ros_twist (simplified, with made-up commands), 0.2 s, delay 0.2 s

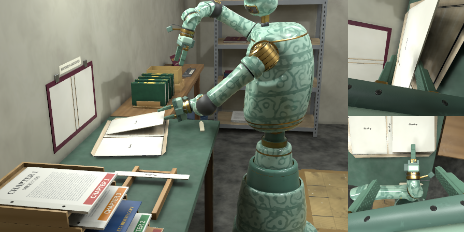R 463 57 339, 28 12 -95, 38 -93 -1, 110. L 560 58 66, 95 18 -27, -26 -4 -96, 36. Base. Camera 46 2109 749, 20 -93 -31, -98 -21 -3

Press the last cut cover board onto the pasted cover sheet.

right_twist: {linear: {x: 0.000, y: 0.000, z: 0.000}, angular: {x: 0.00, y: 0.00, z: 0.00}}
right_gripper: {position: 0.110}
left_twist: {linear: {x: 0.002, y: 0.004, z: -0.043}, angular: {x: -0.08, y: 0.58, z: 0.00}}
left_gripper: {position: 0.036}
cmd_vel: {linear: {x: 0.000, y: 0.000}, angular: {z: 0.00}}
